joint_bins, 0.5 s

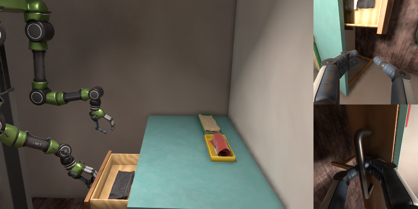R joints -35 -13 73 -18 -43 46, 434 -88 717, 88 1 -47, 47 0 88, 0, tips 0 -2 143, 12 1 144, -12 0 145. L joints -3 -13 112 0 -108 3, 438 204 883, 53 0 -85, -85 0 -53, 36, tips 0 27 145, 12 -26 146, -12 -26 146. Torso joints 721. Base. Camera 812 -1295 1491, -5 96 -28, 100 5 -1

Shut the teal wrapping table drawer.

151 155 102 138 132 99 0 128 128 128 128 128 128 128 128 128 128 128 128 128 128 128 73 128 128 128 128 128 128 128 128 128 128 128 128 128
